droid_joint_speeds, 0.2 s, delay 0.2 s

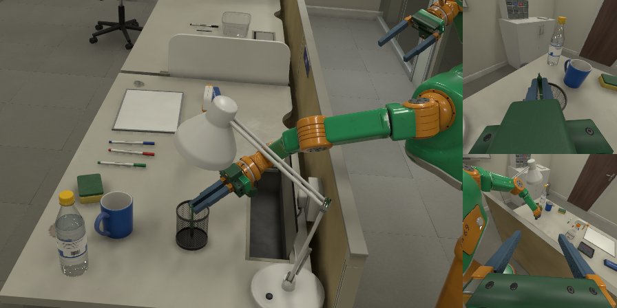R joints 61 57 -10 120 -58 84 -17, 307 -81 580, 19 86 -48, 98 -16 11, 80. L joints 72 45 -120 65 30 -84 145, 403 504 277, 13 93 -35, 98 -8 16, 8. Torso joints 804. Camera -360 1164 1071, 60 -60 -54, -67 -73 7

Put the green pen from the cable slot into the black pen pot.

[0.00, 0.00, 0.00, 0.00, 0.00, 0.00, 0.00, 0.00, 0.00, 0.00, 0.00, 0.00, 0.00, 0.00, 0.00, 0.55, 0.000]
